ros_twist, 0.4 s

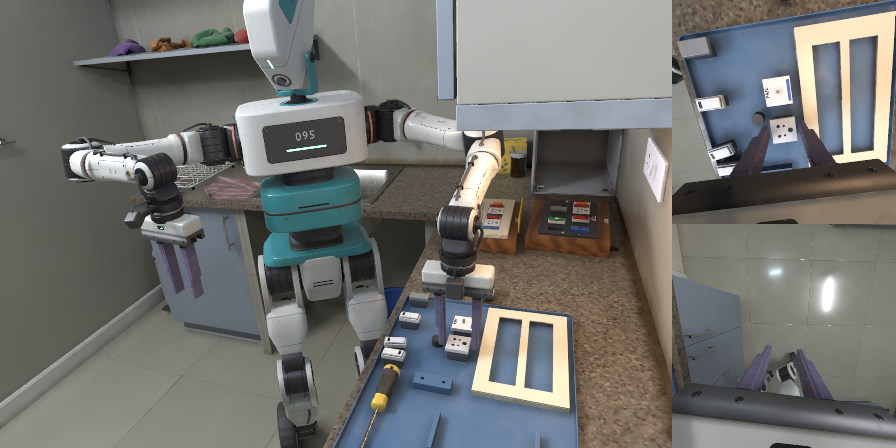R 420 -301 174, 0 0 -100, -61 -79 0, 46. L 570 233 42, 0 0 -100, 50 86 0, 53. Base. Camera 1340 -58 666, -92 8 -39, 14 98 -11

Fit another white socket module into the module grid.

right_twist: {linear: {x: 0.000, y: 0.000, z: 0.000}, angular: {x: 0.00, y: 0.00, z: 0.00}}
right_gripper: {position: 0.046}
left_twist: {linear: {x: -0.001, y: -0.001, z: -0.006}, angular: {x: 0.00, y: 0.00, z: 0.00}}
left_gripper: {position: 0.013}
cmd_vel: {linear: {x: 0.000, y: 0.000}, angular: {z: 0.000}}
